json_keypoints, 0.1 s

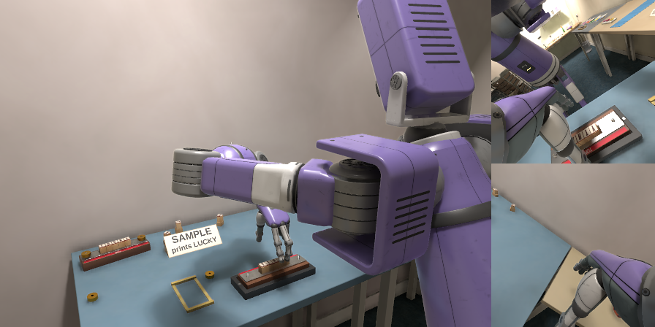R 450 -351 184, 0 0 -100, 100 0 0, 96, tips 15 -12 123, 21 106 124, 4 106 125, -13 107 122. L 401 130 101, 0 0 -100, 100 3 0, 96, tips 15 11 123, 24 -106 124, 6 -106 125, -10 -40 66. Base. Camera -280 579 561, 84 -47 -27, -49 -87 -1
{"right": {"points": [450.0, -350.6, 304.5, 392.3, -350.6, 184.3, 508.3, -350.5, 184.6], "thumb": [15.0, -12.0, 123.1], "index": [21.1, 105.7, 124.2], "middle": [4.0, 106.3, 125.3], "ring": [-12.5, 106.7, 121.6]}, "left": {"points": [401.1, 130.3, 220.7, 459.2, 131.8, 100.8, 343.3, 128.2, 100.6], "thumb": [14.7, 11.1, 123.1], "index": [23.5, -105.8, 124.3], "middle": [6.0, -105.5, 125.0], "ring": [-9.8, -40.4, 65.9]}, "base": [0.0, 0.0, 0.000]}

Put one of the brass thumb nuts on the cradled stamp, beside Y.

{"right": {"points": [450.3, -350.6, 304.5, 392.3, -350.6, 184.5, 508.3, -350.5, 184.5]}, "left": {"points": [403.5, 137.1, 220.7, 451.9, 140.9, 100.8, 355.6, 132.8, 100.7], "thumb": [14.7, -4.9, 124.1], "index": [23.5, -93.8, 125.3], "middle": [6.0, -92.5, 125.0], "ring": [-9.8, -40.4, 66.1]}}
